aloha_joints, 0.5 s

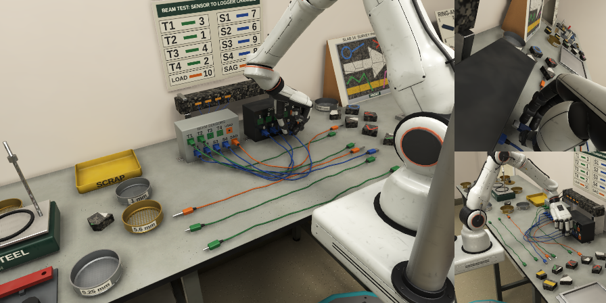R joints -9 25 108 -63 71 108, 593 -58 47, 3 0 -100, -3 -100 0, 9, tips 21 51 176, 34 81 177, 8 81 178, -15 61 79, -31 59 72. Torso joints 468. Base. Camera -234 552 539, 80 -34 -49, -44 -90 -9
[-0.149, 0.444, 1.885, -1.099, 1.243, 1.883, 0.06, 0.021, 0.051, 0.176, 0.034, 0.081, 0.177, 0.008, 0.081, 0.178, -0.015, 0.061, 0.079, -0.031, 0.059, 0.072, 0.468, 0.000, 0.000, 0.000]

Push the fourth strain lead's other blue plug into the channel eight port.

[-0.140, 0.499, 1.796, -1.098, 1.268, 1.843, 0.00, 0.024, 0.081, 0.165, 0.031, 0.067, 0.173, 0.008, 0.067, 0.171, -0.015, 0.061, 0.079, -0.030, 0.059, 0.072, 0.468, 0.000, 0.000, 0.000]
